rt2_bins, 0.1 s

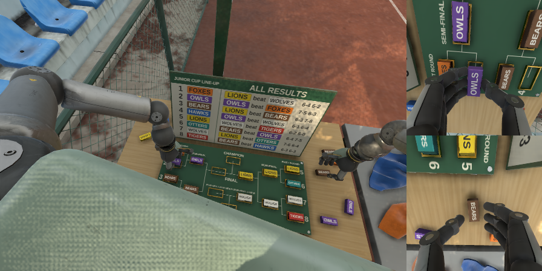R 542 -406 60, 0 1 -100, 96 28 0, 36, tips 0 -28 145, 23 26 147, 0 26 147, -23 26 147. L 344 249 60, 0 0 -100, -98 -17 0, 20, tips 0 19 144, 23 -19 146, 0 -18 146, -23 -18 146. Base. Head 20 60. Camera 118 22 798, 46 17 -87, 34 -94 0

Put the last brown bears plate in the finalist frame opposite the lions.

0 128 127 127 128 128 128 182 128 128 128 128 128 128 128 128 128 128 128 128 128 128 128 128 128 128 245 128 128 128 128 128 128 128 128 128 128 128 128 128 128 128 128 128
